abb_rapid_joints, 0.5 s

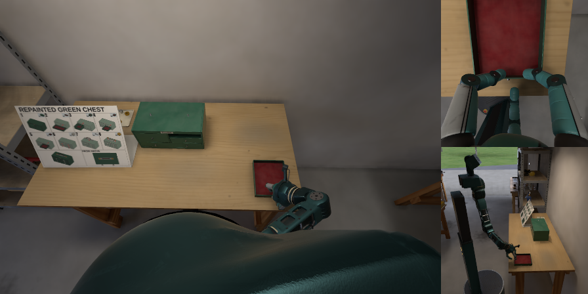R joints 82 15 72 51 -96 60, 256 -373 55, 29 -15 -94, -82 -55 -16, 36, tips 0 -27 153, 23 13 153, -23 13 153. Torso joints 845. Base. Head -26 57. Camera 93 -29 876, 49 -23 -84, -43 -90 0
MoveAbsJ [82.4,14.8,72.5,51.2,-96.3,60.4], vmax, fine, tool0;
g_MoveTo 36.5;
Set_thumb [0.0,-26.7,152.7];
Set_index [23.0,13.3,152.9];
Set_middle [-22.8,13.2,152.7];
Set_torso [844.7];
Set_base [0.0,0.0,0.0];
Set_head [-25.6,57.4];

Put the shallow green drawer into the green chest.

MoveAbsJ [81.9,15.6,67.9,50.9,-93.5,57.8], vmax, fine, tool0;
g_MoveTo 26.6;
Set_thumb [0.0,-21.2,152.7];
Set_index [18.0,10.3,152.9];
Set_middle [-18.3,10.2,152.7];
Set_base [0.1,0.0,0.0];
